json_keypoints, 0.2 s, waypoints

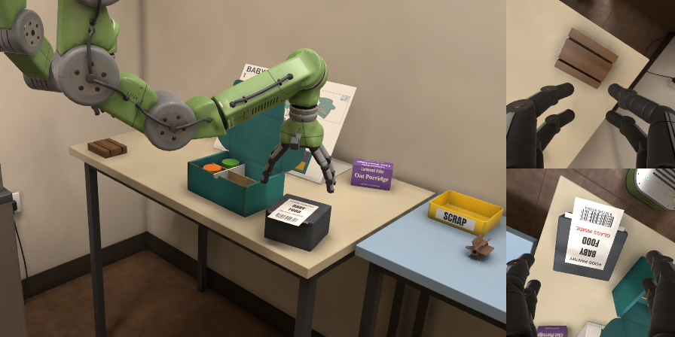R 490 -342 949, 9 4 -100, -49 87 -1, 126, tips 18 -74 147, 18 74 147, -18 74 146, -18 -74 147. L 499 436 924, 1 0 -100, -48 88 -1, 39, tips 19 28 146, 18 -28 147, -18 -28 146, -18 28 146. Base. Camera -426 -1031 1427, 69 62 -37, 69 -73 5
{"right": {"points": [479.7, -347.0, 1068.1, 526.1, -405.5, 949.2, 454.6, -278.1, 948.3], "thumb": [18.4, -74.4, 146.7], "index": [18.4, 73.9, 146.9], "middle": [-18.4, 74.0, 146.2], "ring": [-18.4, -73.9, 146.9]}, "left": {"points": [497.7, 436.7, 1044.0, 484.4, 462.3, 923.8, 513.0, 410.3, 924.2], "thumb": [18.9, 27.7, 146.4], "index": [18.4, -27.7, 146.8], "middle": [-18.4, -27.7, 146.5], "ring": [-18.4, 27.8, 146.5]}, "base": [0.0, 0.0, 0.000]}

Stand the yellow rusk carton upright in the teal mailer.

{"right": {"points": [479.4, -346.5, 1068.5, 525.9, -405.0, 949.6, 454.3, -277.6, 948.7], "thumb": [18.4, -74.1, 146.4], "index": [18.4, 74.0, 146.5], "middle": [-18.4, 73.9, 146.3], "ring": [-18.4, -73.9, 146.5]}, "left": {"points": [497.6, 437.1, 1044.1, 484.2, 462.7, 923.9, 512.7, 410.9, 924.3], "thumb": [18.9, 27.0, 146.4], "index": [18.4, -27.2, 146.8], "middle": [-18.4, -27.8, 146.4], "ring": [-18.4, 27.3, 146.4]}, "base": [15.7, -4.8, 0.000]}
